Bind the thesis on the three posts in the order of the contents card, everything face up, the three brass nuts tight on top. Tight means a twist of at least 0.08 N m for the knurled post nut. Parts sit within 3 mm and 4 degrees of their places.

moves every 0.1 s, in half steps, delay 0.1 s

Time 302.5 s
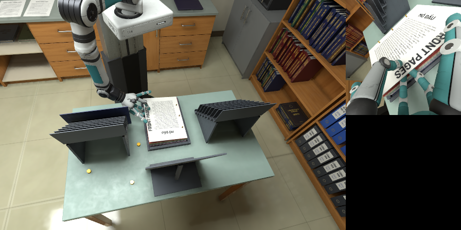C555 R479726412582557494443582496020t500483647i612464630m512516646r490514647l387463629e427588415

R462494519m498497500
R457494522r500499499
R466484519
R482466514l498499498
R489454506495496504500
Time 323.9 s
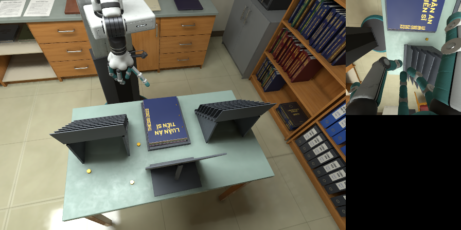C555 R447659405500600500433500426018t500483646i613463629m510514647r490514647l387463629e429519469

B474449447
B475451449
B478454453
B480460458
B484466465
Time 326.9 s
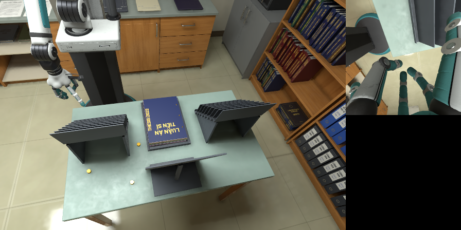C555 R385692405500600500417500444018t500483646i613463629m510514647r490514647l387463629e383551470

R497522503e500532513
R499508503e501516508
hold
hold
hold
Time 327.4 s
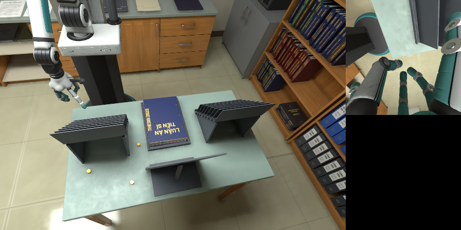C555 R385695405500600500417500444018t500483646i613463629m510514647r490514647l387463629e383556472

hold
R490496482496502493500
R478492459490504482500
R466488433485508473500
R459484414479510467500
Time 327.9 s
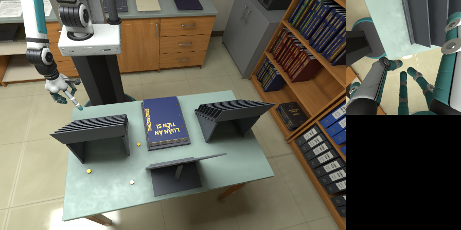C555 R381694397511599494416506446018t500483646i613463629m510514647r490514647l387463629e380556469

R458486402476510466500
R463490399476510466500
R476498394476510466500
R489506394477508468500
R504518396480506471500
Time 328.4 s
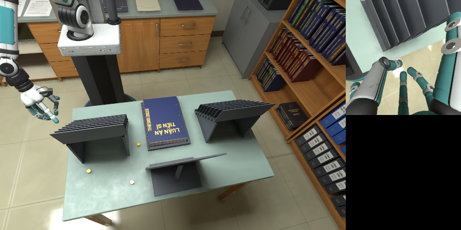C555 R374692368539588472416522451018t500483646i613463629m510514647r490514647l387463629e369564454

R517524398481506473500
R525530402481506475500
R529532402480506477500
R532534403480506477500
R532536405482506476500
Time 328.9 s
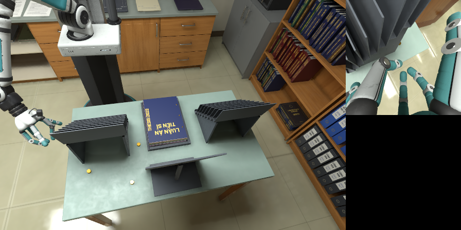C555 R380700340555571456419532451018t500483646i613463629m510514647r490514647l387463629e364581435

R534538405482506476500
R534538405480506477500
R535538409480506477500
R535536415480506477500
R531530433484504482500
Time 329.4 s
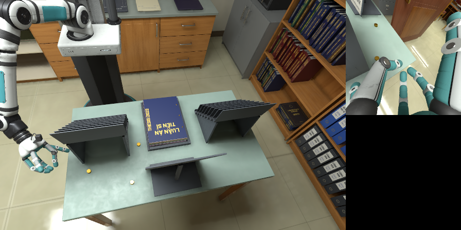C555 R389710314565550443424540448018t500483646i613463629m510514647r490514647l387463629e364605419

R523520455487504487500
R514510479
hold
hold
hold
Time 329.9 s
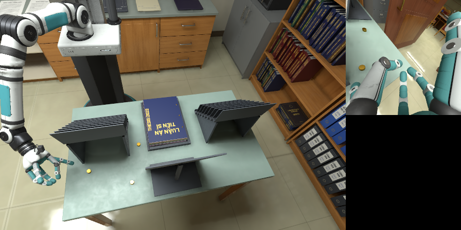C555 R391713307567543439426541448018t500483646i613463629m510514647r490514647l387463629e364613416

hold
R501498502
R503498501
R502496499
hold
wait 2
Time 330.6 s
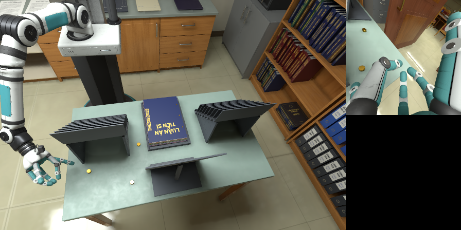C555 R392712307567543439426541448018t500483646i613463629m510514647r490514647l387463629e365613416

R520504502
R541512503
R556526503
R555536501
R536540501
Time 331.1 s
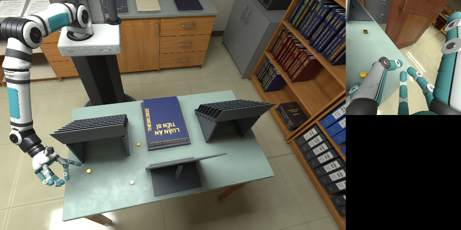C555 R401717307567543439426542448018t500483646i613463629m510514647r490514647l387463629e368614414

R513538500
R505526496
R510516492
R520504483
R527500479
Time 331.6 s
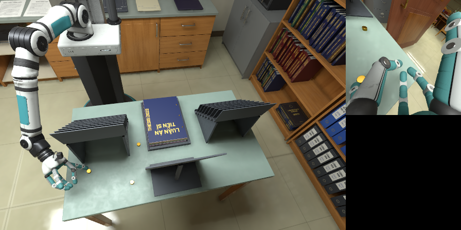C555 R406725305567543439426541448018t500483646i613463629m510514647r490514647l387463629e372623412

R530496476
R525498479
R515498487
hold
hold
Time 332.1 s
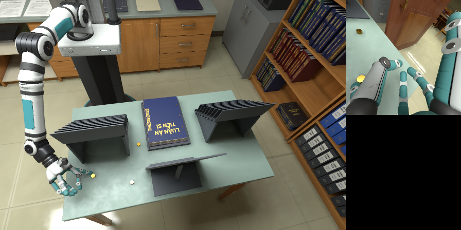C555 R412725300567543439426541448018t500483646i613463629m510514647r490514647l387463629e375626411

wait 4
R497498503
hold
hold
hold
R506496498499500498500
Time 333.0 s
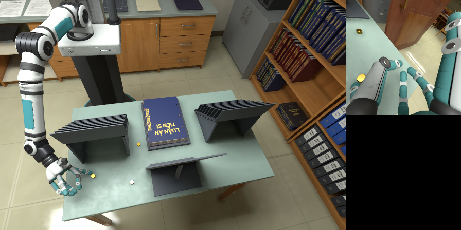C555 R411725300567543439426541448018t500483646i613463629m510514647r490514647l387463629e375626411

R512496492
R520498485
R525498479
R525496479
R520496483
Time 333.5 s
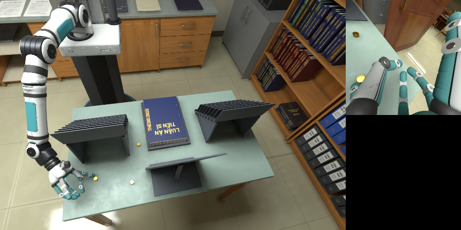C555 R417725295567542439426542447018t500483646i613463629m510514647r490514647l387463629e378630410

R511496490
hold
hold
hold
R503500501
R510500499
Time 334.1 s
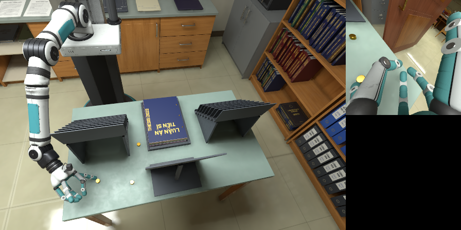C555 R418724294567542439426542447018t500483646i613463629m510514647r490514647l387463629e379632410

R518500490501500502500
R525498479
R525498475
R520496479
R509496489
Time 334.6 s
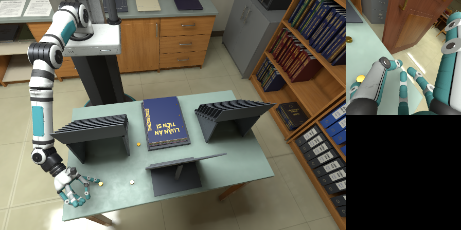C555 R424725289567543440426541448018t500483646i613463629m510514647r490514647l387463629e382638409

hold
hold
R501496502
hold
hold
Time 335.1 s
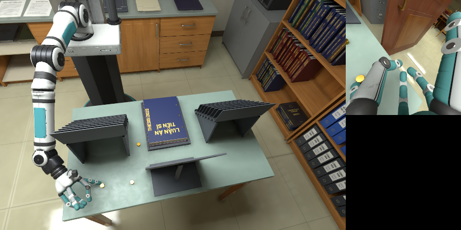C555 R425725288567543439426541448018t500483646i613463629m510514647r490514647l387463629e382639409

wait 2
R499480503
R495462504
R485452511499496503500
R471450522500492506500
R453448536500484513500
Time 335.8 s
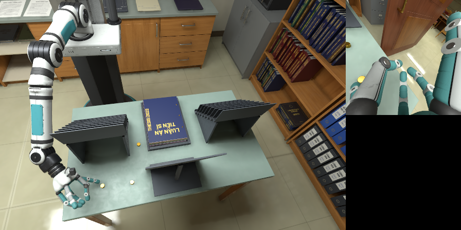C555 R423717289567544440426540446018t500483646i613463629m510514647r490514647l387463629e381629410

R436448550501478516500
R426448558502476518500
R423448561502476520500
R424450563503474522500
R424452565503474522500
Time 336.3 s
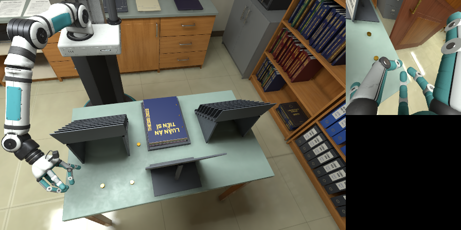C555 R405704303569555454432529433018t500483646i613463629m510514647r490514647l387463629e371609416

R425454567500474521500
R426456568500474521500
R426460570501474523500
R427462572503476522500
R429466574501476523500
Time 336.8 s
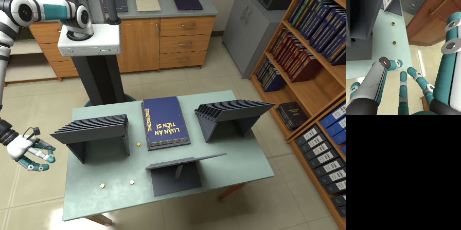C555 R386693322566569469445516418018t500483646i613463629m510514647r490514647l387463629e364593425

R430468575502474525500
R429470578502474525500
R431472579502474525500
R432476581502474525500
R432480581500474525500
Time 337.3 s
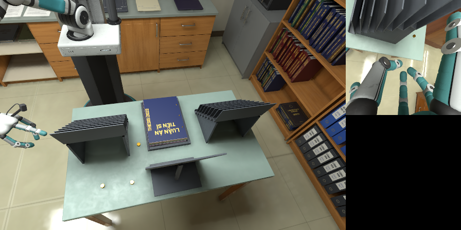C555 R368686340556581482460507409018t500483646i613463629m510514647r490514647l387463629e361582435

R432482581500474527500
R432484583500474527500
R432486583500474527500
R430488584502474527500
R433490585502474527500
